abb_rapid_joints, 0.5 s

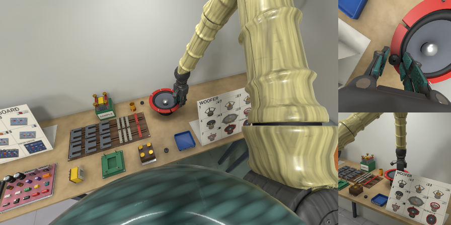R joints 124 17 5 105 -37 -22 92, 708 -303 134, 1 0 -100, 93 38 1, 37. Torso joints 783. Base. Head -19 52. Camera 121 -25 845, 58 -20 -79, -33 -94 0
MoveAbsJ [123.7,16.5,4.9,105.0,-37.4,-22.0,91.9], vmax, fine, tool0;
g_MoveTo 37.3;
Set_torso [783.1];
Set_base [0.0,0.0,0.0];
Set_head [-19.1,52.0];

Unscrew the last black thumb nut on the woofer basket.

MoveAbsJ [124.0,12.9,1.7,104.9,-25.8,-20.0,109.3], vmax, fine, tool0;
g_MoveTo 19.3;
